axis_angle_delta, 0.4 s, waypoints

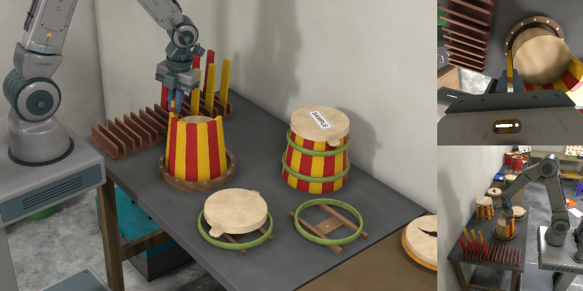R 420 -82 183, -9 8 -99, 35 -93 -10, 10. Camera -479 -1368 1071, 53 65 -54, 78 -63 1

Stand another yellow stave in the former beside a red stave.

position: -0.1 -0.1 -1.9; rotation: -0.47 -0.31 0.83 0.4; gripper: 0.0
